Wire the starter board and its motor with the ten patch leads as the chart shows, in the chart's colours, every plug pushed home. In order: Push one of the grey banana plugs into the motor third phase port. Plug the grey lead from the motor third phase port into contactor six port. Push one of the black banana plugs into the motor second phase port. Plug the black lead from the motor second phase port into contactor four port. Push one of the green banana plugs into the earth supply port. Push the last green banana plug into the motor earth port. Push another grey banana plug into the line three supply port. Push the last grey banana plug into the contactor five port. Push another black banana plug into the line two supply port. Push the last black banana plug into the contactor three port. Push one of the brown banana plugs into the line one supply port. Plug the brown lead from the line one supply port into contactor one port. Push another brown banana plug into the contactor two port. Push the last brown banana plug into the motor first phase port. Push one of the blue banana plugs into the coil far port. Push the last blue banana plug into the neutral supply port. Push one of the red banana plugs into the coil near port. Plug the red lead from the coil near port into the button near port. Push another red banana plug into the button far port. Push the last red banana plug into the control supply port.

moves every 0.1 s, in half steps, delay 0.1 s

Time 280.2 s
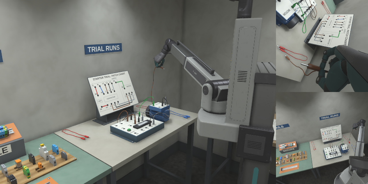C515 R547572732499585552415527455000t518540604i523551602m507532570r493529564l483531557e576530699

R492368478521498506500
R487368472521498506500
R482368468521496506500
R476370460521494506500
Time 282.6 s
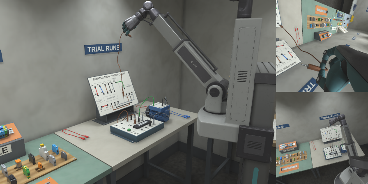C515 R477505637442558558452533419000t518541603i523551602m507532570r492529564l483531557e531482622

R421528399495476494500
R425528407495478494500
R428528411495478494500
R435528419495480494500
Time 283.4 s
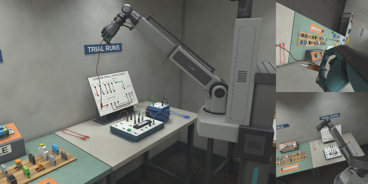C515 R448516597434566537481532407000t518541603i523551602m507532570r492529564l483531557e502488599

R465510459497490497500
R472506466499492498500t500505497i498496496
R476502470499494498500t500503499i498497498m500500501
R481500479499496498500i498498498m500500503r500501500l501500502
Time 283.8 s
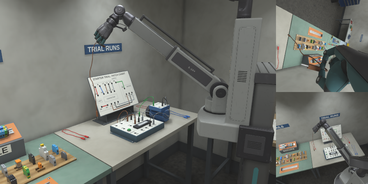C515 R440519586434568531489532406000t518541603i523551602m507532570r492529564l483531557e493489593

R487498487499496498500m500501504r500501501l501500504
Rm500501504r499501502
R498500501m500501503r499500502l500501504
Rm500500502
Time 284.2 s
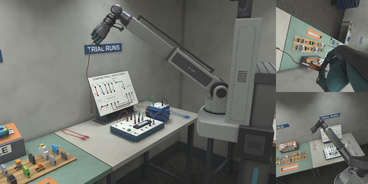C515 R437518582434569529491531405000t517540603i520552603m507533574r492529567l483530559e489488590

Rm500500502
hold
Rl501500501
R501500504
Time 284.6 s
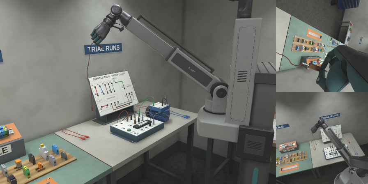C515 R437519582434569529491531405000t517540603i520552603m507533576r492529568l482531561e489488590

R502500506
hold
hold
hold
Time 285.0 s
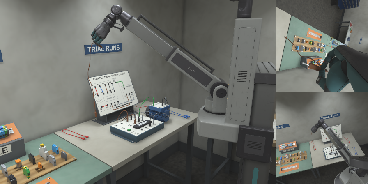C515 R437519583434569529491531405000t517540603i520552603m507533576r492529569l482531561e489488591

hold
hold
hold
hold
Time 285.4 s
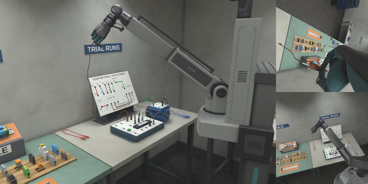C515 R437519583434569529491531405000t517540603i520552603m507533576r492529569l482531561e489488591

hold
hold
hold
hold
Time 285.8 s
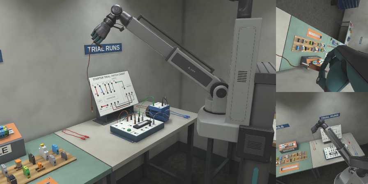C515 R437519583434569529491531405000t517540603i520552603m507533576r492529569l482531561e489488591

hold
hold
hold
hold
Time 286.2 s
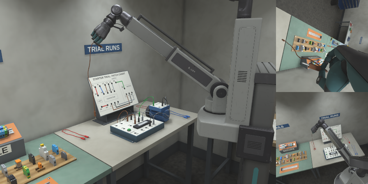C515 R437519583434569529491531405000t517540603i520552603m507533576r492529569l482531561e489488591

hold
hold
hold
hold
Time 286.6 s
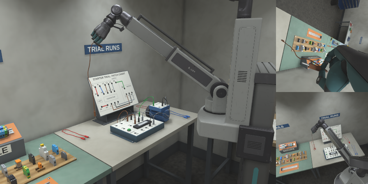C515 R437519583434569529491531405000t517540603i520552603m507533576r492529569l482531561e489488591

hold
hold
hold
hold
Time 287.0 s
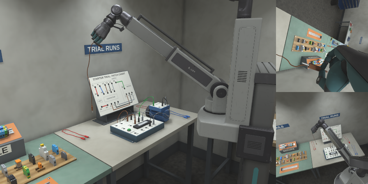C515 R437519583434569529491531405000t517540603i520552603m507533576r492529569l482531561e489488591

hold
hold
hold
hold
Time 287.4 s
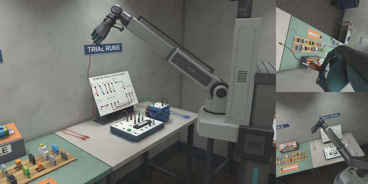C515 R437519583434569529491531405000t517540603i520552603m507533576r492529569l482531561e489488591

hold
hold
hold
hold
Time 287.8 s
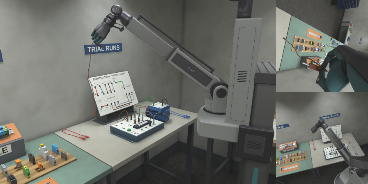C515 R437519583434569529491531405000t517540603i520552603m507533576r492529569l482531561e489488591

hold
hold
hold
hold
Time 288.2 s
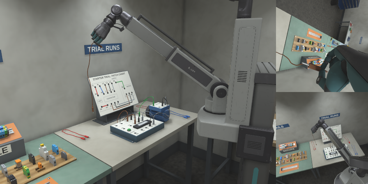C515 R437519583434569529491531405000t517540603i520552603m507533576r492529569l482531561e489488591

hold
hold
hold
hold
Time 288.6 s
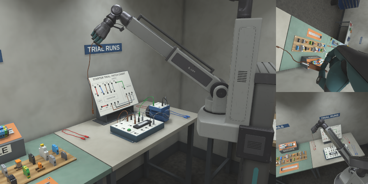C515 R437519583434569529491531405000t517540603i520552603m507533576r492529569l482531561e489488591

hold
hold
hold
hold
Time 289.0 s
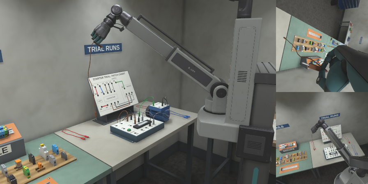C515 R437519583434569529491531405000t517540603i520552603m507533576r492529569l482531561e489488591

hold
hold
hold
hold
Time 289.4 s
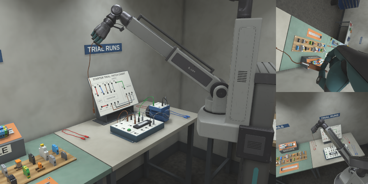C515 R437519583434569529491531405000t517540603i520552603m507533576r492529569l482531561e489488591

hold
hold
hold
hold
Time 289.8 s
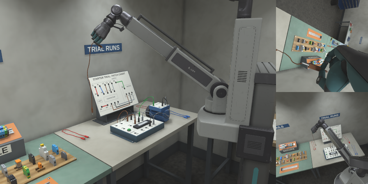C515 R437519583434569529491531405000t517540603i520552603m507533576r492529569l482531561e489488591

hold
hold
hold
hold
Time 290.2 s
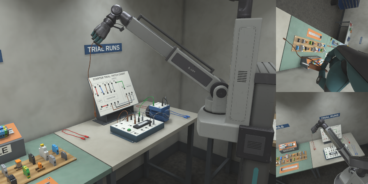C515 R437519583434569529491531405000t517540603i520552603m507533576r492529569l482531561e489488591

hold
hold
hold
hold
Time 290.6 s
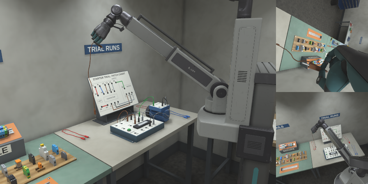C515 R437519583434569529491531405000t517540603i520552603m507533576r492529569l482531561e489488591

hold
hold
hold
hold
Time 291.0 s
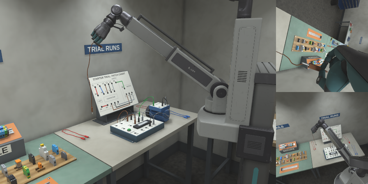C515 R437519583434569529491531405000t517540603i520552603m507533576r492529569l482531561e489488591

hold
hold
hold
hold
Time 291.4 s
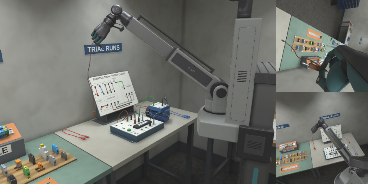C515 R437519583434569529491531405000t517540603i520552603m507533576r492529569l482531561e489488591

hold
hold
hold
hold
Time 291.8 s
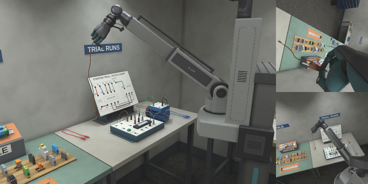C515 R437519583434569529491531405000t517540603i520552603m507533576r492529569l482531561e489488591

hold
hold
hold
hold
